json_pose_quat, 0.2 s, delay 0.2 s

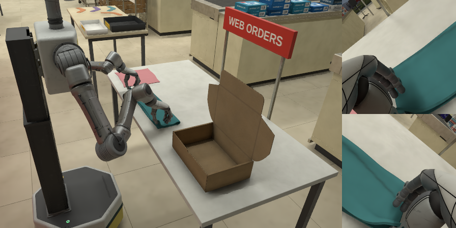R 487 -220 838, 0 0 -100, 100 4 0, 34, tips 14 26 134, 25 76 136, 6 76 135, -11 76 132. L 470 227 838, 0 0 -100, -100 -4 0, 34, tips 14 -25 134, 25 -76 136, 7 -76 135, -11 -76 132. Base. Camera -35 -1443 1696, 37 77 -52, 91 -41 3
{"right": {"position": [0.487, -0.220, 0.838], "rotation": [0.001, -0.693, -0.721, -0.001], "gripper": 0.034, "thumb": [0.014, 0.026, 0.134], "index": [0.025, 0.076, 0.136], "middle": [0.006, 0.076, 0.135], "ring": [-0.011, 0.076, 0.132]}, "left": {"position": [0.470, 0.227, 0.838], "rotation": [0.001, -0.719, 0.695, 0.000], "gripper": 0.034, "thumb": [0.014, -0.025, 0.134], "index": [0.025, -0.076, 0.136], "middle": [0.007, -0.076, 0.135], "ring": [-0.011, -0.076, 0.132]}, "base": [0.000, 0.000, 0.000]}

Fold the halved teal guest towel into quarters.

{"right": {"position": [0.490, -0.178, 0.876], "rotation": [0.000, -0.584, -0.812, -0.001], "gripper": 0.057, "thumb": [0.012, 0.013, 0.134], "index": [0.025, 0.088, 0.136], "middle": [0.006, 0.088, 0.135], "ring": [-0.011, 0.089, 0.132]}, "left": {"position": [0.486, 0.255, 0.887], "rotation": [0.001, -0.719, 0.695, 0.001], "thumb": [0.015, -0.025, 0.134], "middle": [0.007, -0.075, 0.135]}}
